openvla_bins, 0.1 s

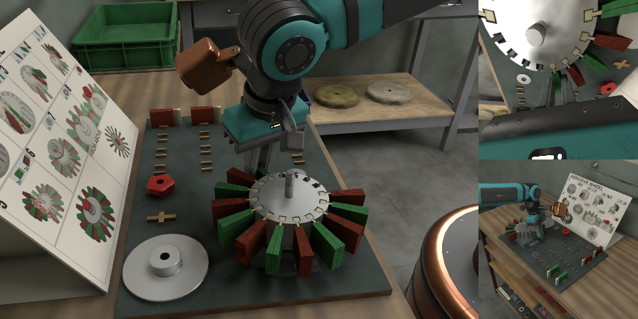R 27 14 621, -9 70 71, -87 30 -40, 13. Camera 441, -1 -82 -57

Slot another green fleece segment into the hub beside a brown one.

128 128 128 128 128 128 66
